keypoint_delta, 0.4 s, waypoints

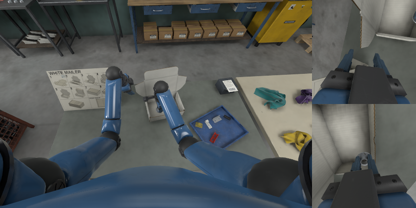R 26 730 418, 0 100 2, 29 1 -96, 23. L -162 643 522, 18 92 35, 21 31 -93, 63. Base. Head 0 58. Camera 841, 0 85 53, 100 0 0

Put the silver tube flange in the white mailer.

R461504511506500474490499518 L500500500 B500500500
